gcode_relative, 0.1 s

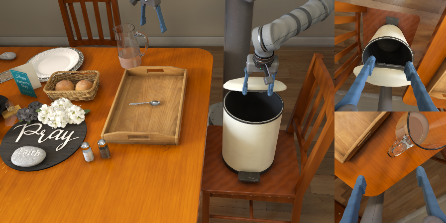R 472 -136 964, 0 0 -100, 17 -99 0, 124. L 500 530 945, -14 -14 -98, 67 -75 2, 74. Camera 1326 1117 1743, -43 -61 -66, -77 63 -9

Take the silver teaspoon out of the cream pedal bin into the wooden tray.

T2 G91 G1 X5.3 Y4.9 Z-19.6 A-1.1 B1.3 C0.0 S59.1
